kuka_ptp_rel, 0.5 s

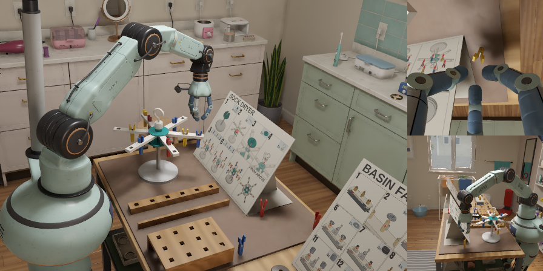R joints -27 46 66 -8 71 -18, 548 246 158, -6 -15 -99, 66 73 -15, 20, tips 0 -18 146, 16 9 147, -15 9 147. Torso joints 320. Base. Camera -153 -1123 910, 41 77 -48, 90 -44 6

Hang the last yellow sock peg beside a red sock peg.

PTP_REL {A1 1.01, A2 2.48, A3 0.85, A4 0.40, A5 -3.06, A6 -14.28}
GRIP(20.4)
